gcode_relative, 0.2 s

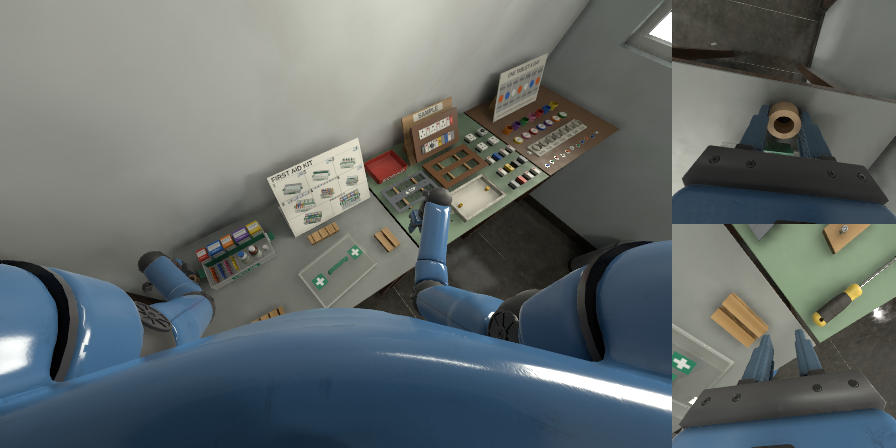R 492 -340 121, 2 0 -100, 4 -100 0, 32. L 339 581 18, 0 1 -100, 87 50 0, 41. Base. Camera 94 -2 938, 47 -1 -88, -3 -100 0

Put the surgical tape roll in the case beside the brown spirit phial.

T2 G91 G1 X0.3 Y-0.9 Z6.9 A0.0 B0.0 C0.0 S38.1
